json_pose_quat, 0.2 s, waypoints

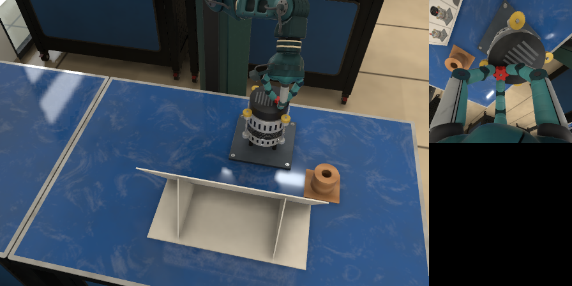R 55 557 212, 0 0 -100, -61 -79 0, 24, tips 0 -20 151, 18 11 151, -17 10 151. Base. Camera 614 1115 981, -33 -53 -78, -84 54 -1
{"arm": {"position": [0.055, 0.557, 0.212], "rotation": [0.002, 0.946, -0.324, -0.001], "gripper": 0.024, "thumb": [0.000, -0.020, 0.151], "index": [0.018, 0.011, 0.151], "middle": [-0.017, 0.010, 0.151]}, "base": [0.000, 0.000, 0.000]}

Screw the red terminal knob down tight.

{"arm": {"rotation": [0.002, 0.837, -0.547, -0.001], "gripper": 0.009, "thumb": [0.000, -0.015, 0.149], "index": [0.010, 0.006, 0.148], "middle": [-0.008, 0.005, 0.147]}}
